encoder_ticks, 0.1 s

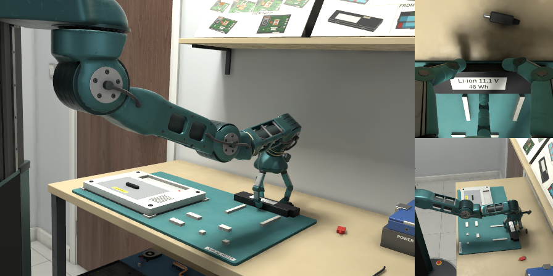R joints -37 62 39 36 -84 116, 527 417 29, -1 0 -100, 22 -97 0, 66, tips 0 -40 153, 36 21 153, -37 21 153. Torso joints 592. Base. Camera 214 -738 416, 10 98 -17, 99 -9 5
1629,2752,2489,2461,1096,3363,66,0,-40,153,36,21,153,-37,21,153,592,0,0,2048

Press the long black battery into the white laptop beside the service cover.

1629,2754,2482,2462,1099,3360,49,0,-34,151,26,15,150,-26,15,150,592,0,0,2048
